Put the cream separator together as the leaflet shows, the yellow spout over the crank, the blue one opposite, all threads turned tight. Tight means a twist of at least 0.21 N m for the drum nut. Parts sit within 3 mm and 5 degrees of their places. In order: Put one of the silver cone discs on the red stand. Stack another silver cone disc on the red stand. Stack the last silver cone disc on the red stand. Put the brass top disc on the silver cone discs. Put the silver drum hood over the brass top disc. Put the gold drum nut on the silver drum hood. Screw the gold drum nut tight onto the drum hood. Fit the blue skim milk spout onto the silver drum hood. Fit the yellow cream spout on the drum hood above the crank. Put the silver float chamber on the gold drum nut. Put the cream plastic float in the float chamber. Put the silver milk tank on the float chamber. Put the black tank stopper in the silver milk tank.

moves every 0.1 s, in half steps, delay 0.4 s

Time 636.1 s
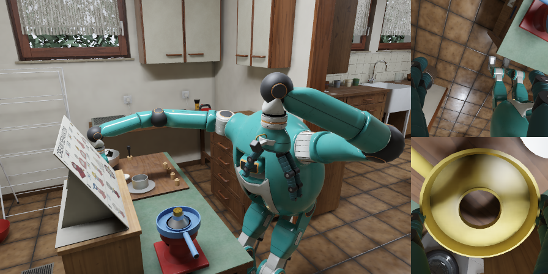C519 R375650538500600500592500461126t500422643i512578644m488579644e440585573 L539584404500600500432500573126t500575645i512426647m488426647e604559406

R557390503e518438549
R580408504e523448572
R598424502e525458578
R613438501e527470577
R618444498e527478567
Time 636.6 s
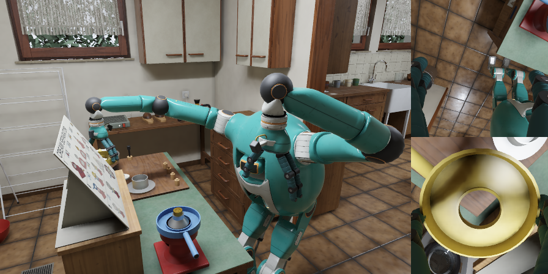C519 R380617537500600500592500461126t500422643i512578644m488579644e443570574 L539584404500600501432500573126t500575645i512426647m488426647e604560406

R619454490e521486549
R618460475499502496500e517480527
R614472453
R607484436500500497500
R597496416
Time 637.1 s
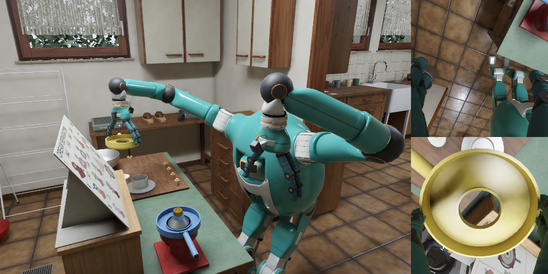C519 R408598538499600500592501461126t500422643i512578644m488579644e450559594 L539584404500600501432500573126t500575645i512426647m488426647e604560406

R586506404
R576516397e492480422
R569522392e496478411
R560526389e499484401
R554530388499502498500e503492396
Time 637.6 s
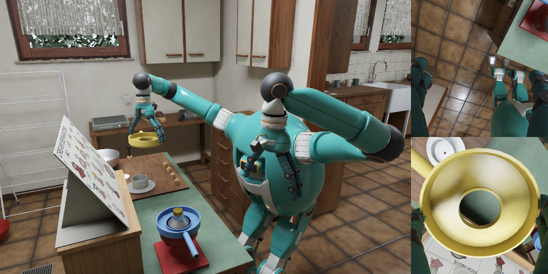C519 R436593521499600500592501460126t500422643i512578644m488579644e452555593 L539584404500600500432500573126t500575645i512426647m488426647e604560406

R549534387e508500392
R546534387e514506391
R546534384e521510387
R546532384e531512388
R546534384e539522387
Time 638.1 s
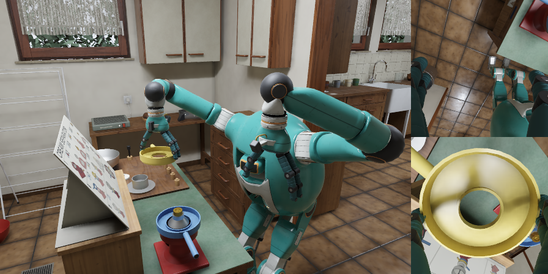C519 R453600492500600500592500460126t500422643i512578644m488579644e451550568 L539584404500600500432500573126t500575645i512426647m488426647e604560406

R544536388e546530387
R542536395e553528399
R539542404e555532410
R528548427
R517552453
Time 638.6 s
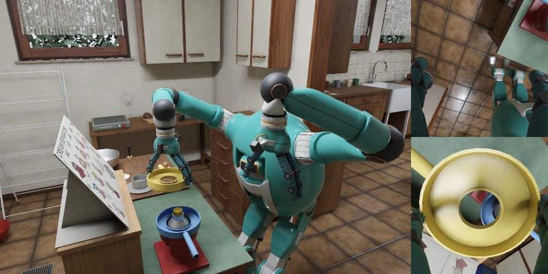C519 R465610460500600501591500460126t500422643i512578644m488579644e458554537 L539584404500600500432500573126t500575645i512426647m488426647e604560406

R505544476
R500534493
R500518500
hold
hold
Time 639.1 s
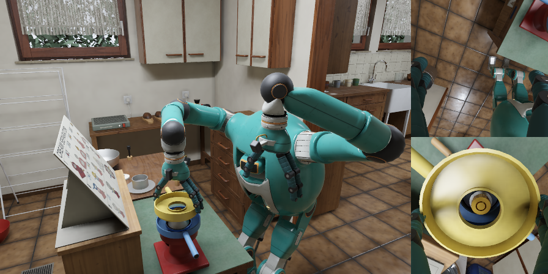C519 R473622440500600500592500460126t500422643i512578644m488579644e470563515 L539584404500600500432500573126t500575645i512426647m488426647e604559406

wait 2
R498500501
R500504503504500499500
R500508503506500498500
R501510502506500498500
R501510502508500497500
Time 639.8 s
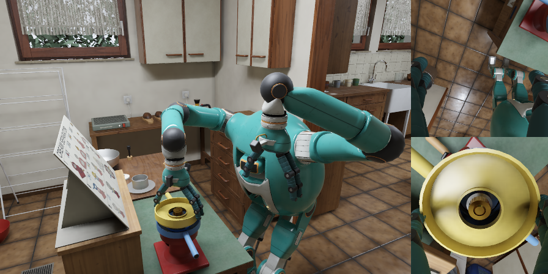C519 R473626440500600500592500460126t500422643i512578644m488579644e470566514 L539584404500600500432500573126t500575645i512426647m488426647e604559406

R501510502
R501510502
R501510502i500486506m500489504
R500510500
R500508500
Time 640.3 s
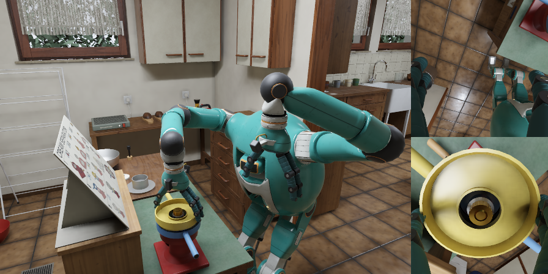C519 R473628441502600505591500460126t500422643i512578644m488579644e471568512 L539584404500600500432500573126t500575645i512426647m488426647e604559406

hold
hold
Rt500510504i500491503m500494503
Rt500502501i500499501m500499501
Rt500499499i500502499m500501499
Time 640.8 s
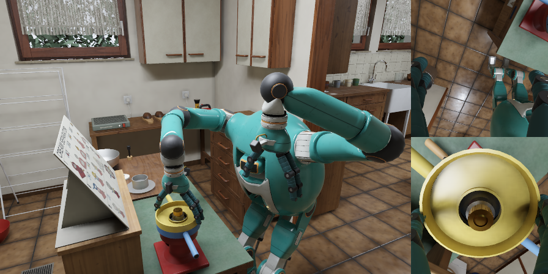C519 R473631441502600505592500460126t500422643i512578644m488579644e471569512 L539584404500600500432500573126t500575645i512426647m488426647e604559406

Rt500497498i500503498m500502498
Rt500497498i500503498m500503498
Rt500493496i500506496m500506496
hold
Rm500503498
Ri500501499
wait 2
R500498500
R500496500498500501500
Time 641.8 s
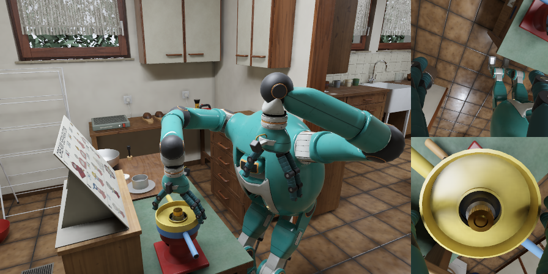C519 R473631441502600505591500460126t500413638i512586640m488586639e471570512 L539584404500600500432500573126t500575645i512426647m488426647e604559406

R500496500492500503500
R501490502490500503500e485478521
R500478503494500502500
R500466500498500501500
R502456499
R500454500
R498460501
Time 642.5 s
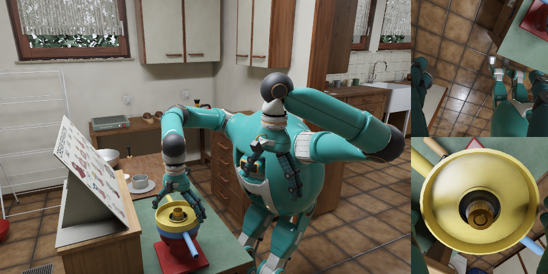C519 R473630441501600501592500460126t500413638i512586640m488586639e469567514 L539584404500600501432500573126t500575645i512426647m488426647e604559406

R500472500
hold
R500498500
hold
hold
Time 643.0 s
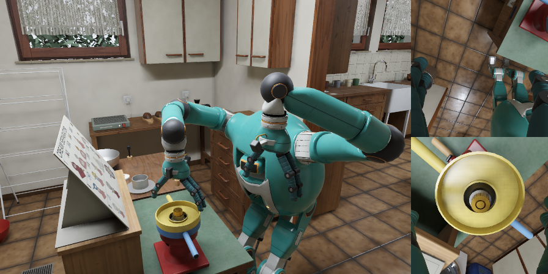C519 R473618441500600500591500460126t500413638i512586640m488586639e471562515 L539584404500600500432500573126t500575645i512426647m488426647e604559406

R493500515t500506504i500493504m500494504
R485502531t500511507i500488507m500489507
R473504552t500511507i500488507m500489507e459484552
R467506569t500511504i500489504m500489505e451480568
R456504589t500509502i500489502m500488502e441486588
R450506604i500487501m500489501e440488601
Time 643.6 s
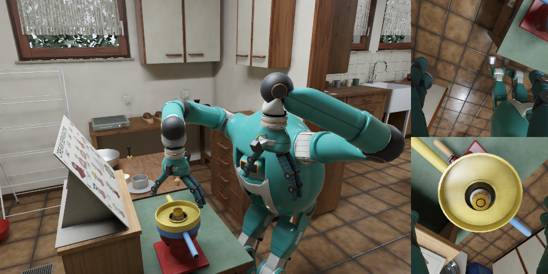C519 R472617443500600500592500460126t500415640i512583641m488584641e468561518 L539584404500600501432500573126t500575645i512426647m488426647e604559406

R446512612t500503500i500488500m500488500e445496610
R444510613t500503500i500489500m500489500e454498613
R445516615t500509500i500490500m500489500e463504612
R446516612t500510500i500496500m500496500e473506612
R444518613t500510500i500496500m500495500e480512611
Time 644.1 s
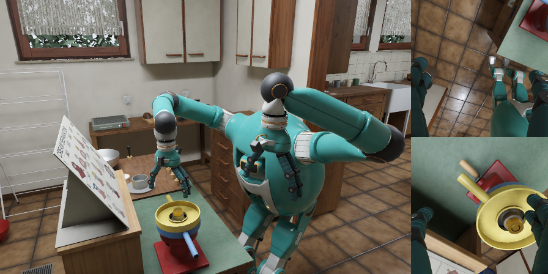C519 R463619462500600500591500460120t500430646i512566647m488567647e456558536 L539584404500600501432500573126t500575645i512426647m488426647e604560406

R444522613t500509500e489514613
R446524612t500500501i500497500m500496500e498514608
R446526612t500499500i500499500m500499500
R446530612t500502499
R445530610t500506500i500496500m500496500
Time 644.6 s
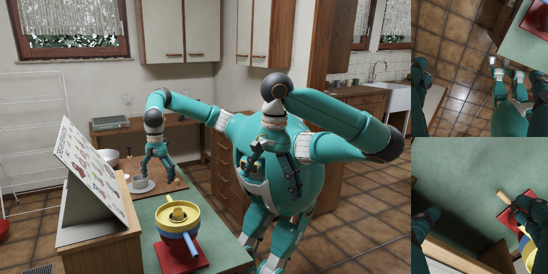C519 R448623494500600500592500460097t500440646i512554647m488555647e447559568 L539584404500600501432500573126t500575645i512426647m488426647e604560406

R446534609t500503499i500501500m500501500
R446536609t500504500i500497500m500497500
R448538605t500500499i500502500m500502500
R449540600
R457536586t500499500
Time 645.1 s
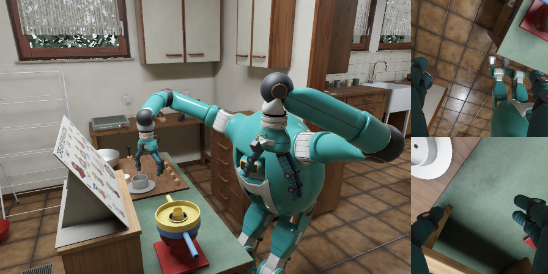C519 R433630524500600500592500460090t500445646i512552647m488552647e448565597 L539584404500600501432500573126t500575645i512426647m488426647e604560406

R465528570
R477520549500500503500
R484514532
R492506516
hold
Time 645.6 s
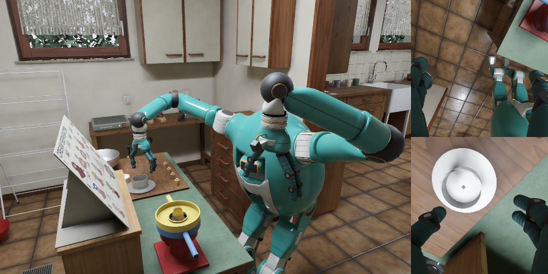C519 R420641552501600500592499460088t500447645i512552647m488552647e456570616 L539584404500600501432500573126t500575645i512426647m488426647e604560406

R500500500
hold
R500502497
R497508492
R495516486
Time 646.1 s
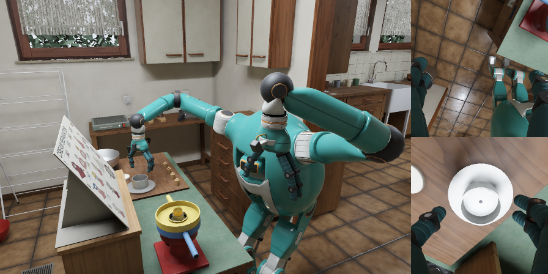C519 R416644560499600500592500460089t500447646i512552647m488552647e459571620 L539584404500600500432500573126t500575645i512426647m488426647e604560406

R493526480500500497500e484496475
R492534479
R494540485
R498544497
R500534500
R500524500
